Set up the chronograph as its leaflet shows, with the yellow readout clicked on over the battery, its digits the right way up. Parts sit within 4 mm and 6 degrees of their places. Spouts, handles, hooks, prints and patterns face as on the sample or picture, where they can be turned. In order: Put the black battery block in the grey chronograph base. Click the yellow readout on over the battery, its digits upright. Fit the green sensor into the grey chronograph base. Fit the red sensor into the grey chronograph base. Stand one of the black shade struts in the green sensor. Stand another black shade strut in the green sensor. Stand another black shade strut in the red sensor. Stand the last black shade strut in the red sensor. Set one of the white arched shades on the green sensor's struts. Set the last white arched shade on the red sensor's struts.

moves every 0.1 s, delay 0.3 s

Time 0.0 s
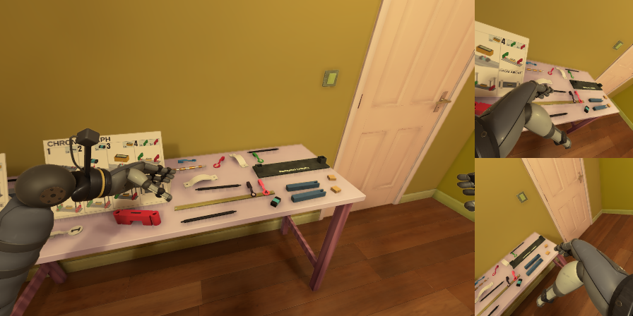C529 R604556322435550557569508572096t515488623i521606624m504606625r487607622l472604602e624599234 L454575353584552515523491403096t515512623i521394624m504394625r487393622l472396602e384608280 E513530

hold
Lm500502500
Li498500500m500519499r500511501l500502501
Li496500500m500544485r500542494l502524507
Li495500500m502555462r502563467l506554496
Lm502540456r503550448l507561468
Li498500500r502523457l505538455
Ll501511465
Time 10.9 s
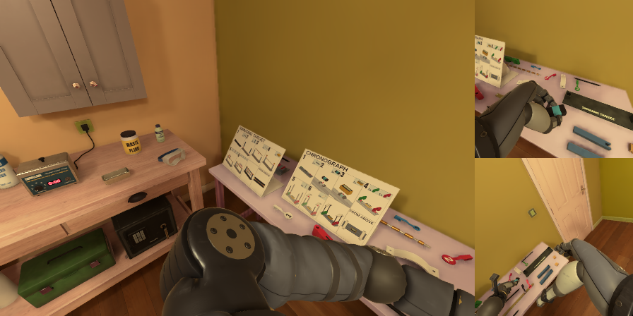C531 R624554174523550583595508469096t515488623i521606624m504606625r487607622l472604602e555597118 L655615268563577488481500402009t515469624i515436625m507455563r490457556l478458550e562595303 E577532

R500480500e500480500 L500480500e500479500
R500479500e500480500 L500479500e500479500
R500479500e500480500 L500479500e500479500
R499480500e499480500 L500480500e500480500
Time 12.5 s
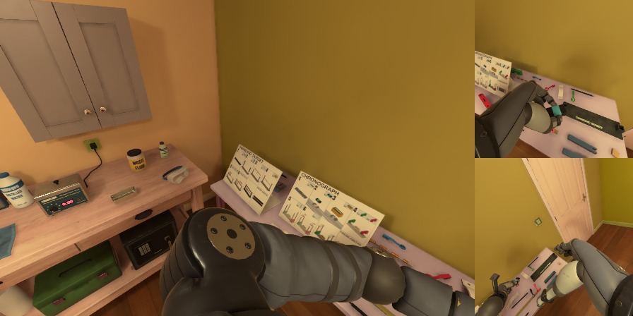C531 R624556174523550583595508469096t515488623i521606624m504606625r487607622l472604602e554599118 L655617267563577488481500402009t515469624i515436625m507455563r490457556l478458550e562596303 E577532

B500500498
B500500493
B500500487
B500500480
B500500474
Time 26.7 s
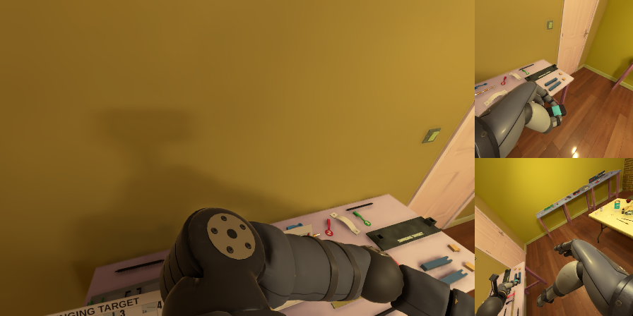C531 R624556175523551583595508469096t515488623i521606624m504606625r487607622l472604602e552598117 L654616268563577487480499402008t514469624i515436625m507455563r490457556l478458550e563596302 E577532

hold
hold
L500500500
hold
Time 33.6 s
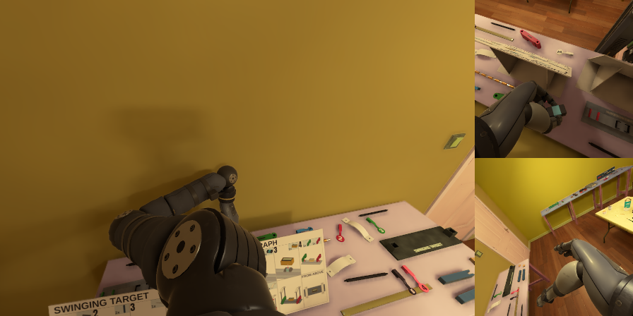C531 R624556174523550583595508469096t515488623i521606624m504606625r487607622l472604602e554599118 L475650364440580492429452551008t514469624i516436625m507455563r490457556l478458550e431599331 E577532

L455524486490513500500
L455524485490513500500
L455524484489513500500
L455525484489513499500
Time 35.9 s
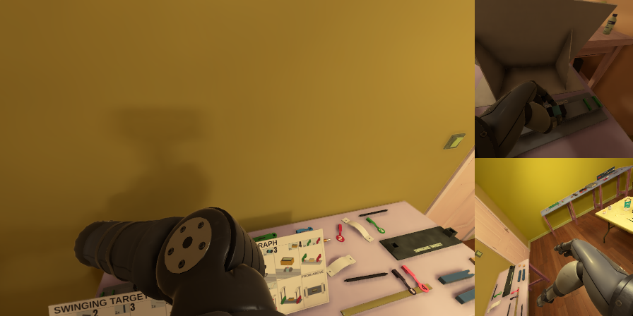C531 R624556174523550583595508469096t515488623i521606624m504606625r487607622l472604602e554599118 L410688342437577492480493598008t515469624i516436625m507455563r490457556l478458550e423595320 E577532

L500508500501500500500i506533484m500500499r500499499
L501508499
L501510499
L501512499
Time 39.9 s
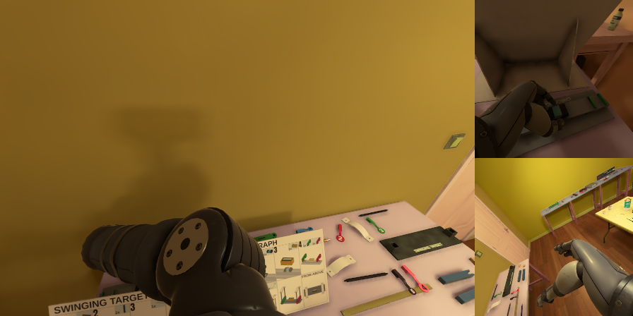C531 R624556174523550583595508469096t515488623i521606624m504606625r487607622l472604602e554599118 L411693342437577492478492597020t515477624i515429625m506456574r490460566l479461560e425599320 E577532

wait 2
Lt500501500i500499500
Lt500508502i501490502m499499510
Lt500521502i503479502m498487534
Lt500528500i506472499m497460547
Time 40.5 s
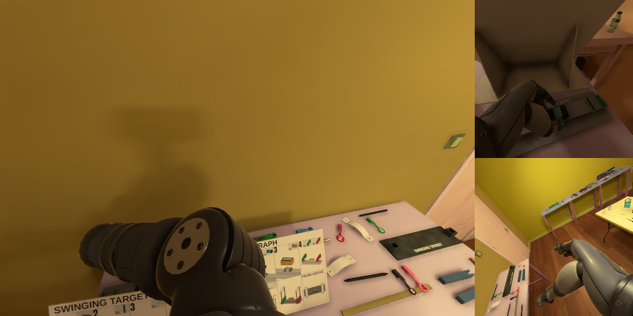C531 R624556174523550583595508469096t515488623i521606624m504606625r487607622l472604602e554599118 L412690342437577492478493597020t515477624i515429625m506456574r490460566l479461560e424597320 E577532

Lt500526497i505479498m500441537
Li506487497m501458516
Lm502460507
Li502497499m501487499
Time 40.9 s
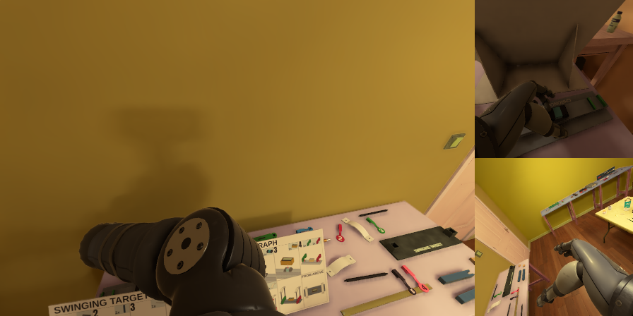C531 R624556174523550583595508469096t515488623i521606624m504606625r487607622l472604602e554599118 L412690342437577491478493597065t515501626i519403627m504439613r490460566l479461560e424597321 E577532

hold
Lm500499500
L502498500t500491501i500504500m500506500
L506492502500500499500t500483501i500512500m500513500
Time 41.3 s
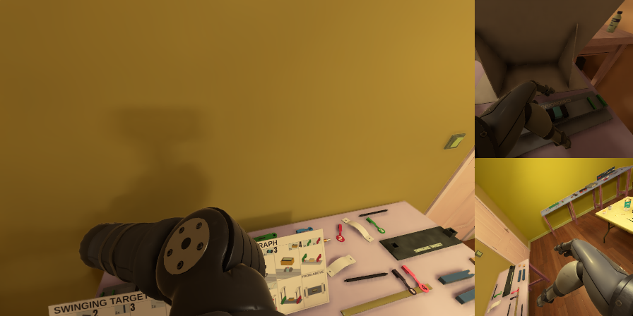C531 R624555174523550583595508469096t515488623i521606624m504606625r487607622l472604602e554599118 L412691342437577492478493597096t515512623i524397625m506394625r490460566l479461560e424597320 E577532

L513487506500501499500t500485501i500510500m500512500
L525486512500502498500t500488500i500506499m500512500
L535486517501504497500i500509499m500512500
L542488520501505495500t500493500i500511500m500512500
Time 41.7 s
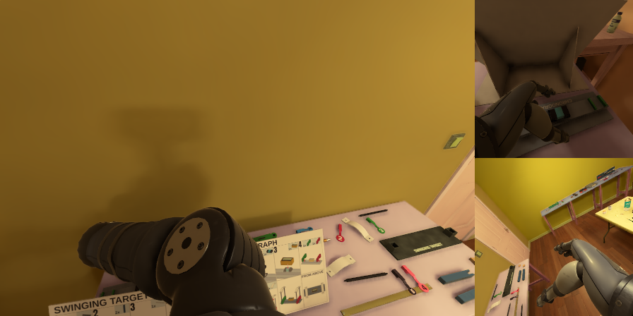C531 R624556174523550583595508469096t515488623i521606624m504606625r487607622l472604602e554599118 L414688343438578492478493597081t515500624i523406627m506403625r490460566l479461560e423597321 E577532

L545490520500506494500t500494500i500510500m500505500e511506514
L546492520500508494500m500504500
L546494520501509494500t500495500r500500499
L546495520501510494500t501485498i500506499m500508498r500500497l500500498
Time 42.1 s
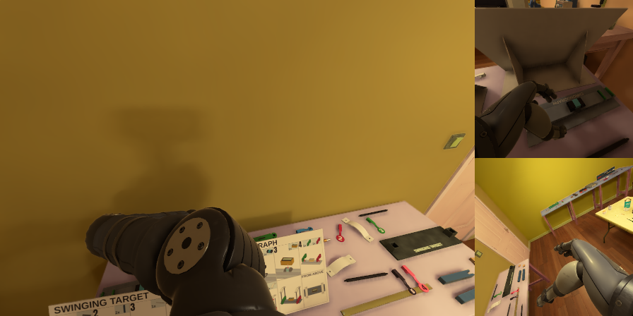C531 R624556174523550583595508469096t515488623i521606624m504606625r487607622l472604602e554599118 L430683350442581497484493598058t515490624i523417626m506417625r490460566l479461560e425595325 E577532

L546496519501510493500t500496500i500503500m500503500r499500500l500500499
L547497518500511494500t500504500i500499500m500499500r500500501l500500501
L547498518500513495500m500497501
L548501519499514496500r500500501l500500501e532496532
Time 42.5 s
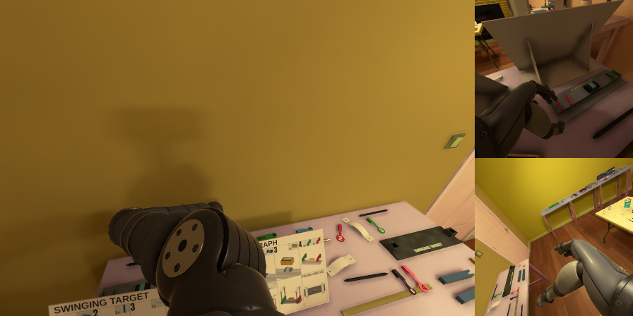C531 R624555174523550583595508469096t515488623i521606624m504606625r487607622l472604602e554599118 L451680359450586505498493600041t516479624i523423625m506423624r490460564l479461558e432598333 E577532

L546504518498514498500e539490538
L538508516496513501500e541498530
L527511512495511503500e539506520
L513512508497507503500e527506511
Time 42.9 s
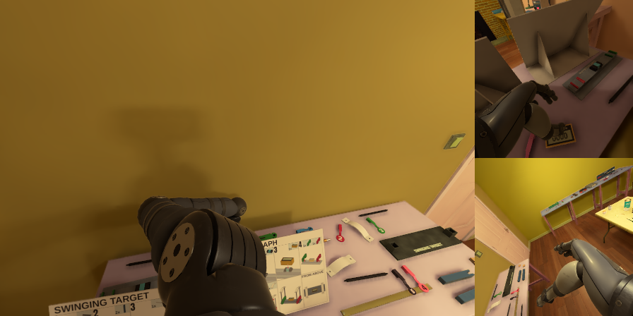C531 R624556174523550583595508469096t515488623i521606624m504606625r487607622l472604602e554599118 L472680368458590514518493598051t515486624i523421625m506420625r490460566l479461560e444599344 E577532

L501511505498504502500e515504504
L497508502e506503501
hold
hold
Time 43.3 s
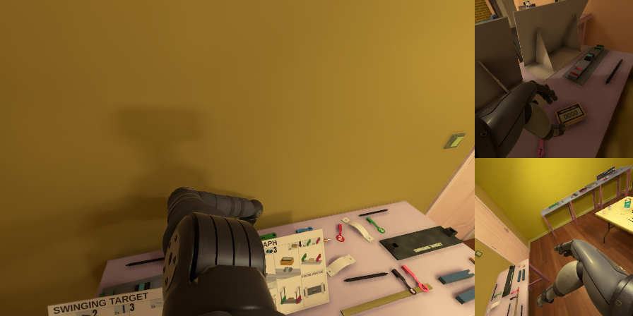C531 R624556174523551583595508469096t515488623i521606624m504606625r487607622l472604602e554598118 L482685372456589515531500595051t515486624i523421625m506420625r490460566l479461560e459599354 E577532

L500500500
hold
hold
L499501500
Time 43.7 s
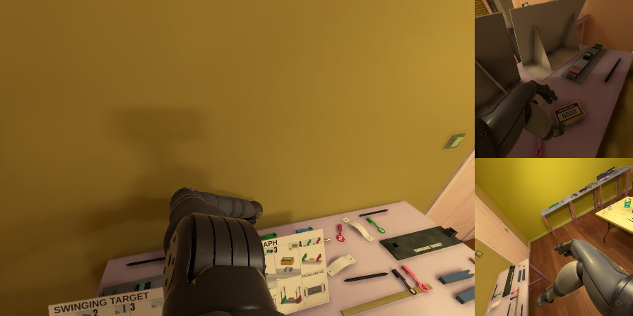C531 R624555174523550583595508469096t515488623i521606624m504606625r487607622l472604602e554598118 L481686373456589515532500595051t515486624i523421625m506420625r490460566l479461560e461600354 E577532

L493504502
L487508504501499500500
L484513505501498501500
L484518505
L491518503500499500500
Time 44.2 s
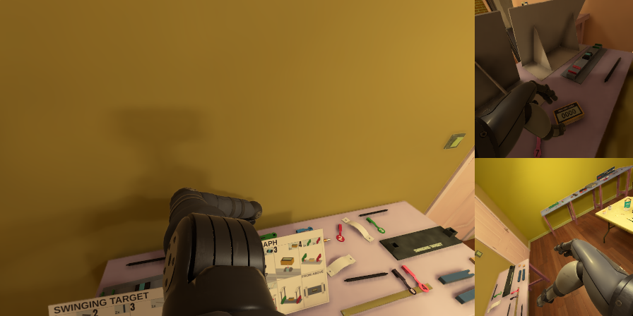C531 R624555174523550583595508469096t515488623i521606624m504606625r487607622l472604602e554598118 L480687373456589515532500595051t515486624i523421625m506420625r490460566l479461560e461600354 E577532

L497515501t500495500i500504500m500504500
L500509500t500494500i500505500m500505500
L500504499i500505500m500505500
L500501500t500496500i500505500m500505500
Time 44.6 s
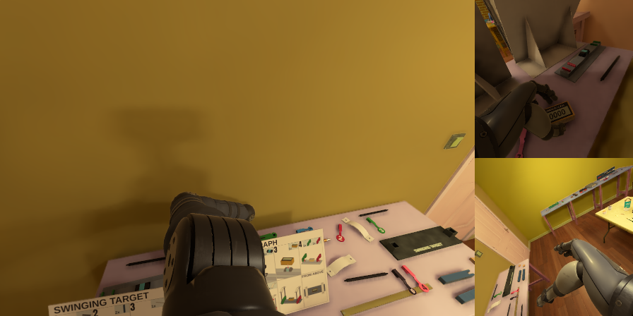C531 R624555174523550583595508469096t515488623i521606624m504606625r487607622l472604602e554598118 L474694375455588514530500595051t515486624i523420625m506420625r490460566l479461560e462604352 E577532

Lt500497500i500505500m500505500
Lt500497500i500505500m500505500
Lt500501500i500501500m501500500
Lt501486497i500506498m500505498r500500498l500500499
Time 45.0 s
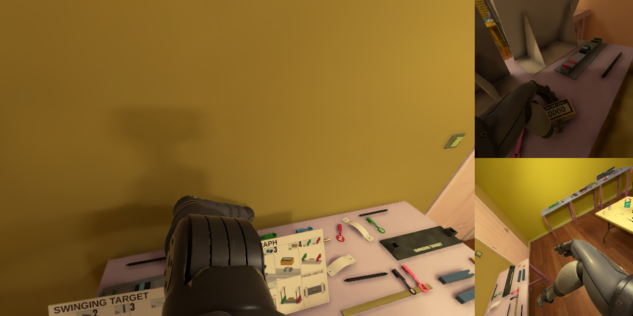C531 R624555174523550583595508469096t515488623i521606624m504606625r487607622l472604602e554598118 L474696375455588514530500595038t515480624i523427625m506427625r490460566l479461560e463605351 E577532

Lt502472493i499512497m500511496r500500497l501500497
L500500500t504462487i498518495m499517494
Lt504465487i498518495m499517494r500500497l501499497
L500496500t504464486i498520494m499519493r500500497l501499497
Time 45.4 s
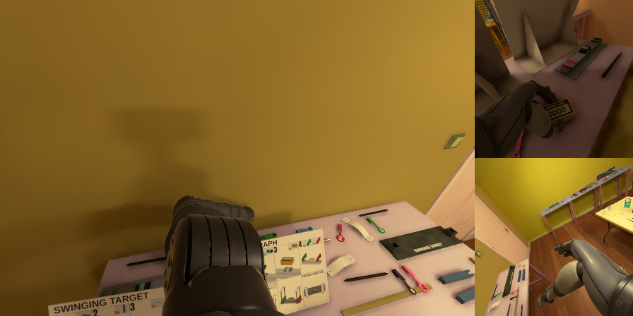C531 R624555174523550583595508469096t515488623i521606624m504606625r487607622l472604602e554598118 L474696375455588514530500595035t515479624i524429625m506429625r490460565l478461559e463605351 E577532

L500492500
L500488500r500500497l500500498
L500486499
L500490499r500499497l500500498
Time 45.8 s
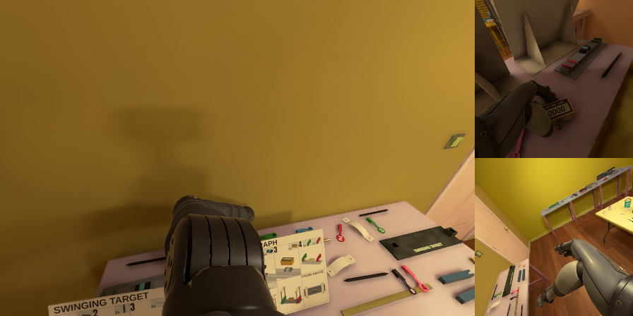C531 R624555174523550583595508469096t515488623i521606624m504606625r487607622l472604602e554598118 L474696375455588514530500595032t516477624i524429625m506429625r490460562l479460556e463605351 E577532

L500495501
hold
Lr500499498l500499499
hold
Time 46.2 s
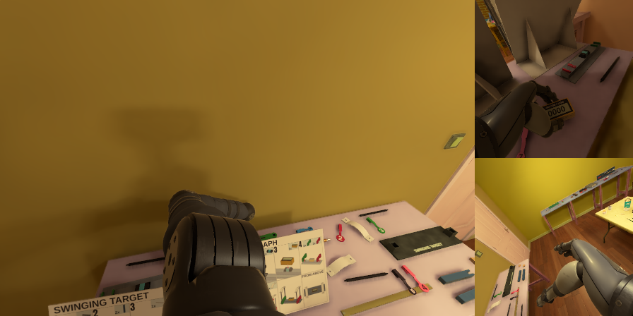C531 R624555174523550583595508469096t515488623i521606624m504606625r487607622l472604602e554598118 L474691375455588514530500595032t515477624i524429625m506429625r490460559l479460553e460601353 E577532

L500500499
Lr499499499l500499499
hold
L500499500
L500495497
L500489493500499499500
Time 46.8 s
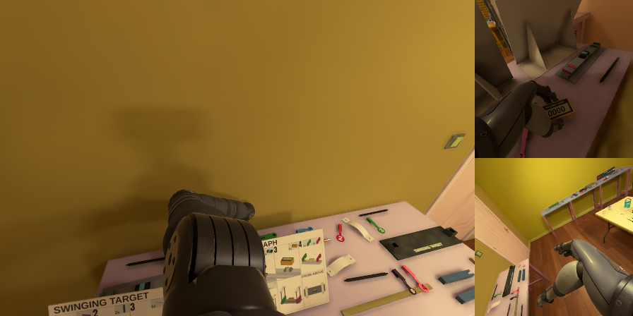C531 R624555174523550583595508469096t515488623i521606624m504606625r487607622l472604602e554598118 L474691375455588514530500595032t515477624i524429625m506429625r490458556l478459551e460601353 E577532

L501484487500499498500
L503480482500499498500
L505478481
L506479482500500501500
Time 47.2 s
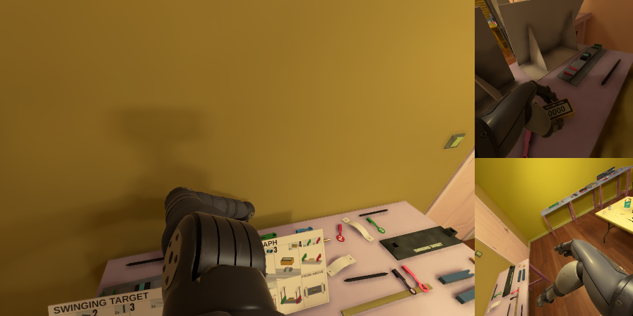C531 R624555174523550583595508469096t515488623i521606624m504606625r487607622l472604602e554598118 L474687373456589514529499596032t515477624i524429625m506429625r490458556l478458551e458599353 E577532

L506483487500501502500
L504488493499501502500
L502494497
hold
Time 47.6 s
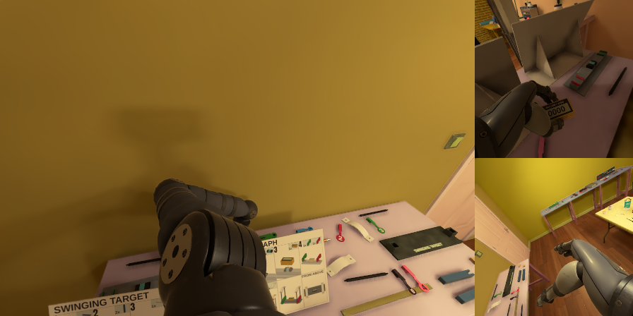C531 R624555174523550583595508469096t515488623i521606624m504606625r487607622l472604602e554598118 L477678365457589514529499596032t515477624i524429625m506429625r490458556l478458551e452592354 E577532

hold
B500500501
B500500508
B500500520
R500500501 B500500535
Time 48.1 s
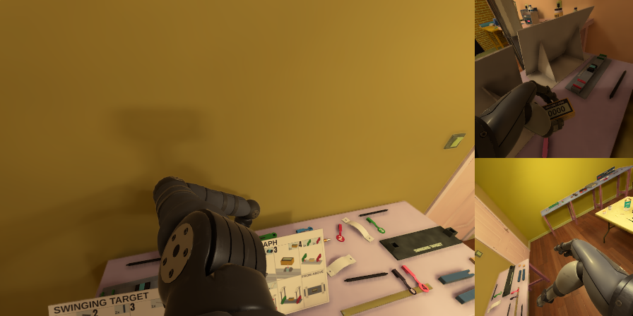C531 R624555174523550583595508469096t515488623i521606624m504606625r487607622l472604602e554598118 L477676364455588514530500595032t515477624i524429625m506429625r490458556l478458551e452591354 E577532

L499501501 B500500548
R500499502 L498501501 B500500559
R500499502 B500500566
R500500501 B500500570
